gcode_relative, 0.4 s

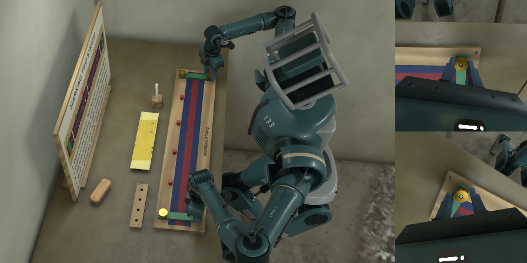R 277 -435 848, 0 0 -100, -59 81 0, 38. L 328 233 850, 0 0 -100, 28 96 0, 27. Base. Camera 399 1006 2262, -4 -62 -78, -100 0 5

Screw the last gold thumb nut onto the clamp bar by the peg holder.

T1 G91 G1 X0.0 Y-0.1 Z0.0 A0.3 B-0.1 C47.1 S37.8
T2 G91 G1 X0.3 Y-0.5 Z-0.2 A-0.1 B0.0 C-28.0 S42.1
